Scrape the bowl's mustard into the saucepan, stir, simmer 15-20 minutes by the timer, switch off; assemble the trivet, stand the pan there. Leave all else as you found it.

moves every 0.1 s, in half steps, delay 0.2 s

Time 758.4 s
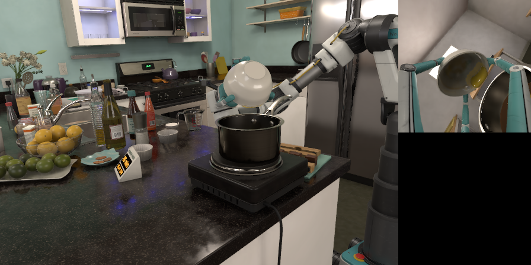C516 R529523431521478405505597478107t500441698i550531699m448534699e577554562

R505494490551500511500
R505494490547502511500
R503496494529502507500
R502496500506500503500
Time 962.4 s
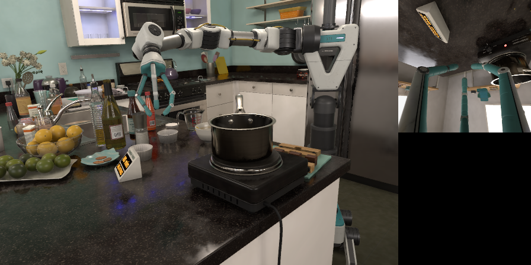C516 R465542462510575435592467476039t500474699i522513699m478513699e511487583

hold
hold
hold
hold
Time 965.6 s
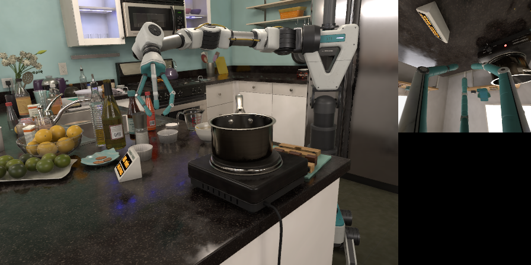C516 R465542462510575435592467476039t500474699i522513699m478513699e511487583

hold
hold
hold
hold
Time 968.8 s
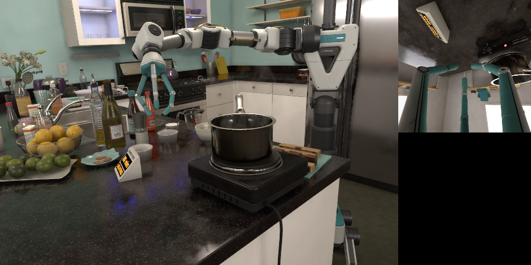C516 R465542462510575435592467476039t500474699i522513699m478513699e511487583

hold
hold
hold
hold
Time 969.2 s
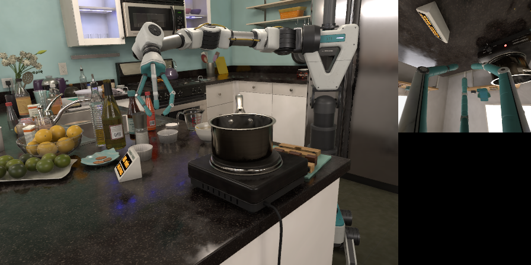C516 R465542462510575435592467476039t500474699i522513699m478513699e511487583

hold
hold
hold
hold
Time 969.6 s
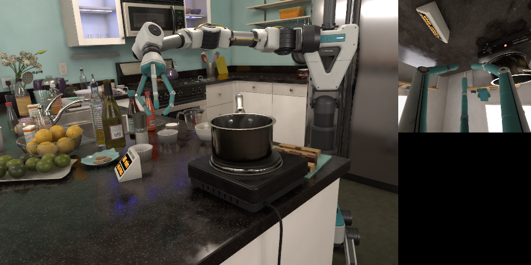C516 R465542462510575435592467476039t500474699i522513699m478513699e511487583

hold
hold
hold
hold
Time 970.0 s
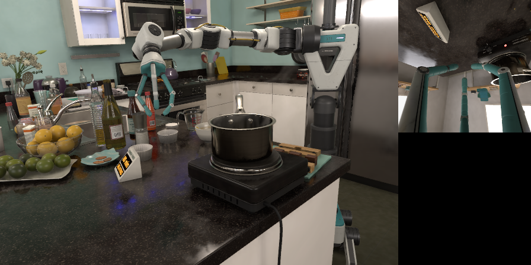C516 R465542462510575435592467476039t500474699i522513699m478513699e511487583

hold
hold
hold
hold
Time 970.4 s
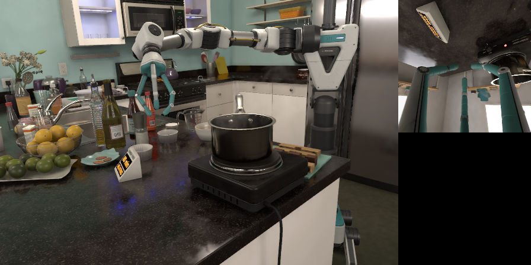C516 R465542462510575435592467476039t500474699i522513699m478513699e511487583

hold
hold
hold
hold
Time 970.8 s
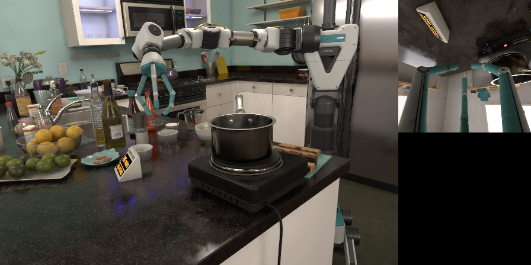C516 R465542462510575435592467476039t500474699i522513699m478513699e511487583

hold
hold
hold
hold
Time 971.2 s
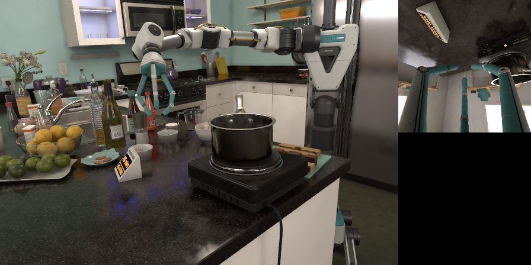C516 R465542462510575435592467476039t500474699i522513699m478513699e511487583

hold
hold
hold
hold
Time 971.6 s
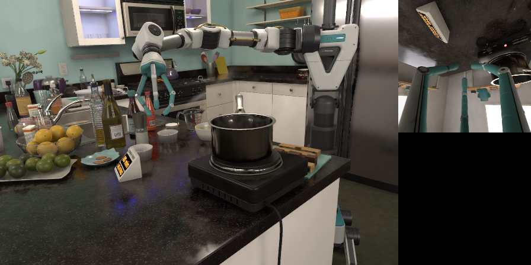C516 R465542462510575435592467476039t500474699i522513699m478513699e511487583

hold
hold
hold
hold
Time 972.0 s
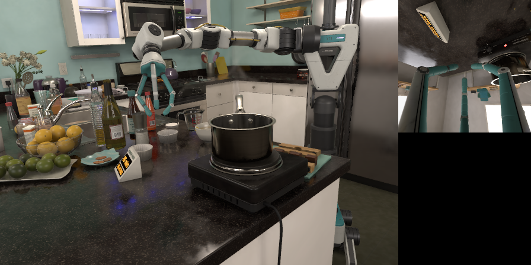C516 R465542462510575435592467476039t500474699i522513699m478513699e511487583

hold
hold
hold
hold
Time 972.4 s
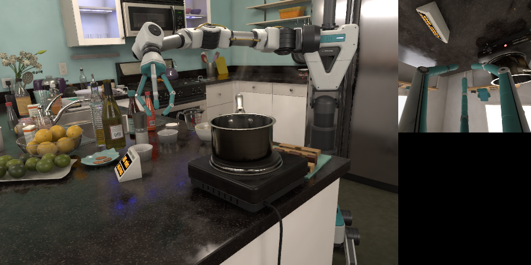C516 R465542462510575435592467476039t500474699i522513699m478513699e511487583

hold
hold
hold
hold
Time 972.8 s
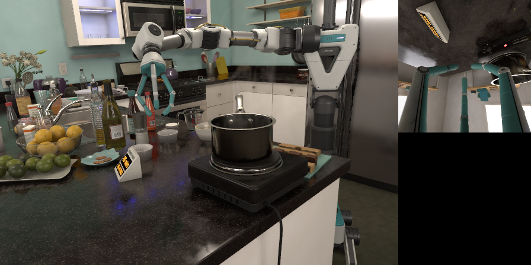C516 R465542462510575435592467476039t500474699i522513699m478513699e511487583

hold
hold
hold
hold
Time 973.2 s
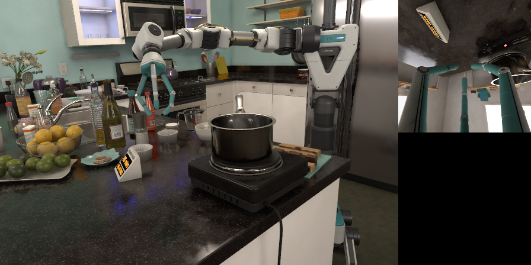C516 R465542462510575435592467476039t500474699i522513699m478513699e511487583

hold
hold
hold
hold
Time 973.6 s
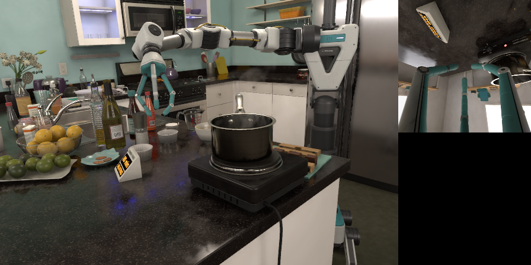C516 R465542462510575435592467476039t500474699i522513699m478513699e511487583

hold
hold
hold
hold
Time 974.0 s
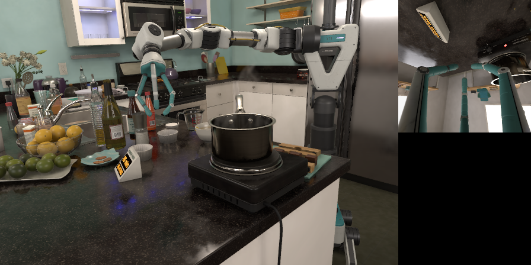C516 R465542462510575435592467476039t500474699i522513699m478513699e511487583

hold
hold
hold
hold
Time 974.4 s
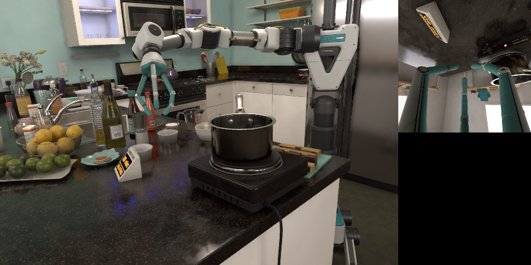C516 R465542462510575435592467476039t500474699i522513699m478513699e511487583

hold
hold
hold
hold
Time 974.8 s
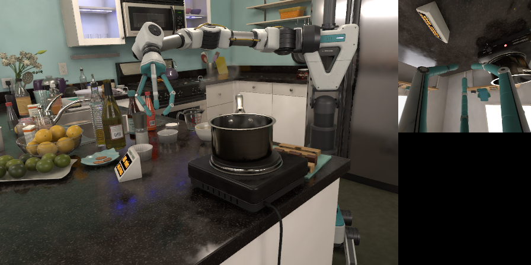C516 R465542462510575435592467476039t500474699i522513699m478513699e511487583

hold
hold
hold
hold
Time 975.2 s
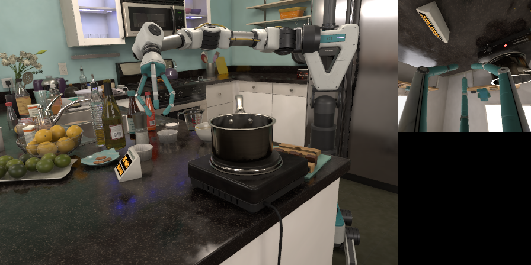C516 R465542462510575435592467476039t500474699i522513699m478513699e511487583

hold
hold
hold
hold
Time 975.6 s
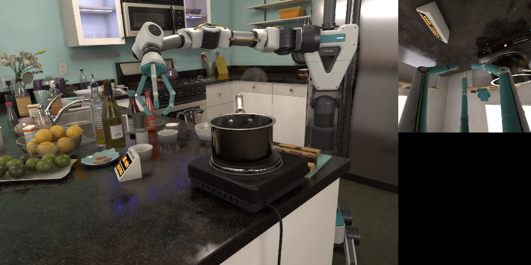C516 R465542462510575435592467476039t500474699i522513699m478513699e511487583

hold
hold
hold
hold
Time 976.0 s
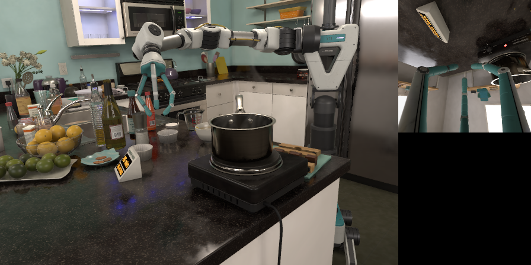C516 R465542462510575435592467476039t500474699i522513699m478513699e511487583

hold
hold
hold
hold
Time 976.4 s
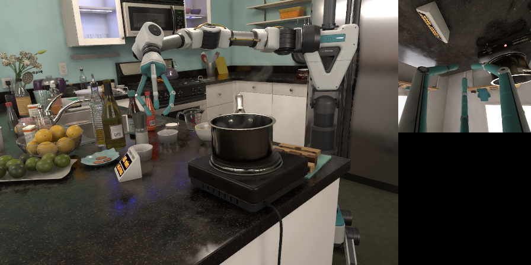C516 R465542462510575435592467476039t500474699i522513699m478513699e511487583

hold
hold
hold
hold
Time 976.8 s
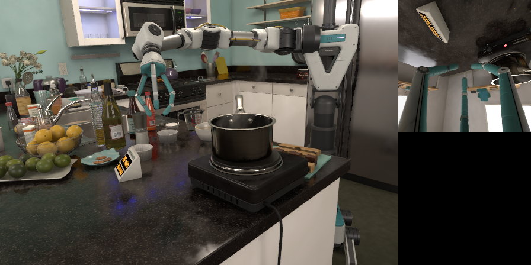C516 R465542462510575435592467476039t500474699i522513699m478513699e511487583

hold
hold
hold
hold
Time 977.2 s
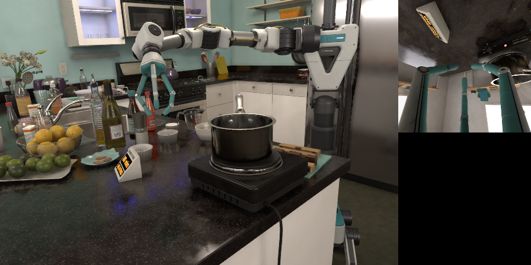C516 R465542462510575435592467476039t500474699i522513699m478513699e511487583

hold
hold
hold
hold
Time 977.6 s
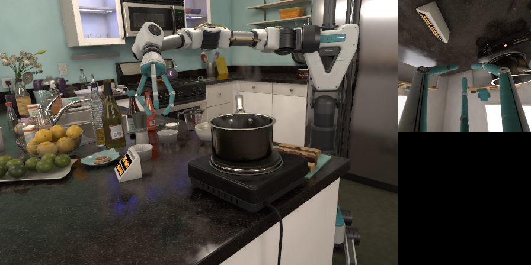C516 R465542462510575435592467476039t500474699i522513699m478513699e511487583

hold
hold
hold
hold
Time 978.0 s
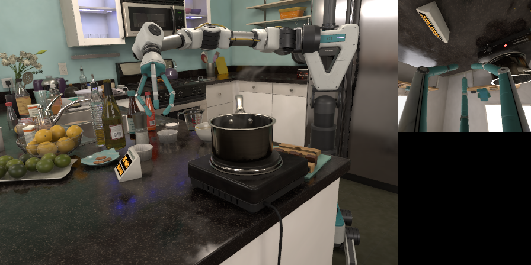C516 R465542462510575435592467476039t500474699i522513699m478513699e511487583

hold
hold
hold
hold
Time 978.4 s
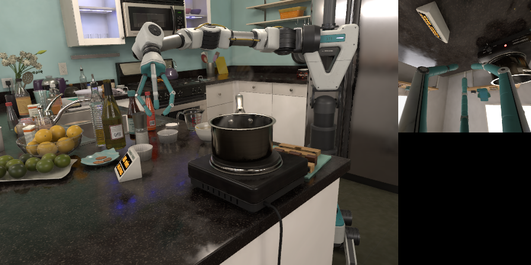C516 R465542462510575435592467476039t500474699i522513699m478513699e511487583

hold
hold
hold
hold
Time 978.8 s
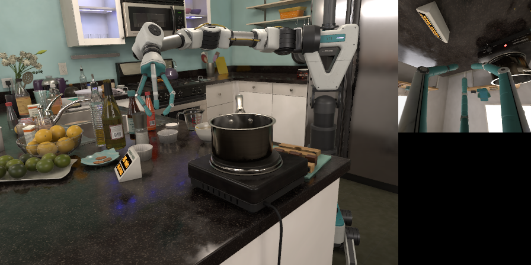C516 R465542462510575435592467476039t500474699i522513699m478513699e511487583

hold
hold
hold
hold
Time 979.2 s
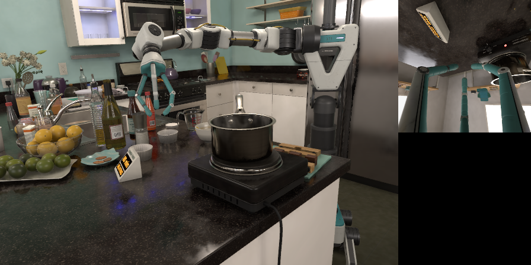C516 R465542462510575435592467476039t500474699i522513699m478513699e511487583

hold
hold
hold
hold
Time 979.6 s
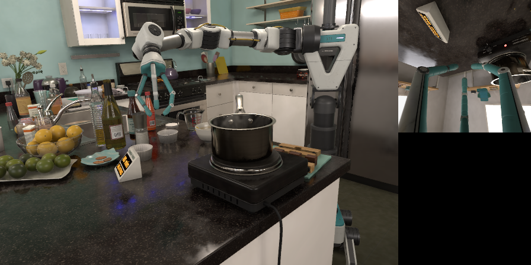C516 R465542462510575435592467476039t500474699i522513699m478513699e511487583

hold
hold
hold
hold
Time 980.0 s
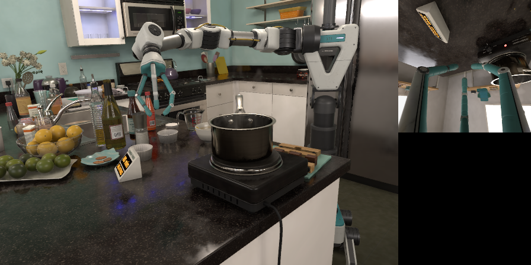C516 R465542462510575435592467476039t500474699i522513699m478513699e511487583

hold
hold
hold
hold
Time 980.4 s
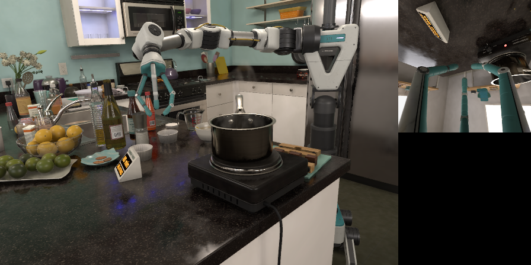C516 R465542462510575435592467476039t500474699i522513699m478513699e511487583

hold
hold
hold
hold
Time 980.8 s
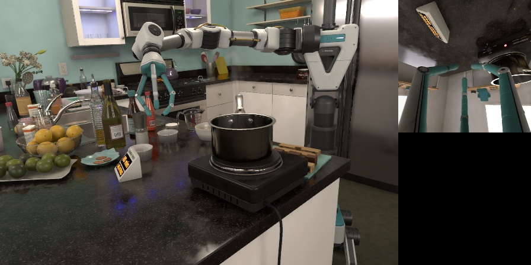C516 R465542462510575435592467476039t500474699i522513699m478513699e511487583

hold
hold
hold
hold
